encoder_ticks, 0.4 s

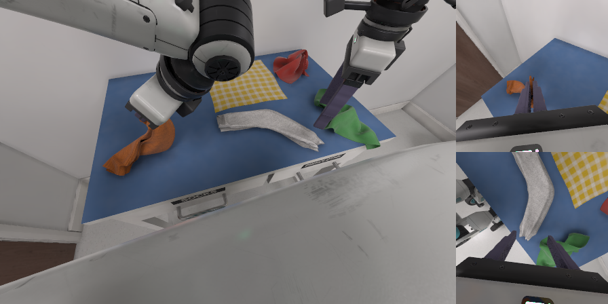R joints 110 79 -88 123 -75 105 2, 336 -345 862, 0 0 -100, 71 -71 0, 84. L joints 125 -3 -108 104 94 -105 -36, 432 70 895, 50 55 -67, 74 -67 0, 6. Torso joints 184. Base. Head -19 58. Camera 135 -22 1138, 50 -17 -85, -32 -95 0
3295,2945,1047,3452,1199,3246,2066,84,3475,2013,819,3230,3122,856,1641,6,184,0,0,2048,1835,2709

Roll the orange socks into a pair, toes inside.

3295,2945,1047,3452,1199,3246,2066,84,3407,1909,798,3071,3172,824,1716,7,184,0,0,2048,1835,2709
